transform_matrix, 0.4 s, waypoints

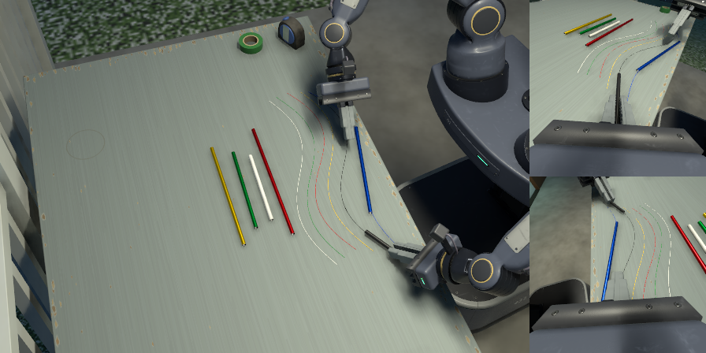R 469 -84 40, 20 71 -67, 97 -24 4, 0. L 528 210 19, 30 -77 -57, -93 -36 0, 8. Camera 1057 714 1196, -25 -54 -80, -90 44 -2
right matrix: 0.129 0.971 0.202 0.469 0.661 -0.236 0.712 -0.084 0.739 0.042 -0.672 0.040; gripper: 0.000
left matrix: 0.206 -0.933 0.296 0.528 -0.529 -0.361 -0.768 0.210 0.823 0.002 -0.567 0.019; gripper: 0.008

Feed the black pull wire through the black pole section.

right matrix: 0.177 0.949 0.262 0.448 0.534 -0.317 0.784 -0.134 0.826 0.001 -0.563 0.028; gripper: 0.004
left matrix: 0.200 -0.937 0.287 0.528 -0.531 -0.350 -0.771 0.210 0.823 0.002 -0.568 0.019; gripper: 0.006
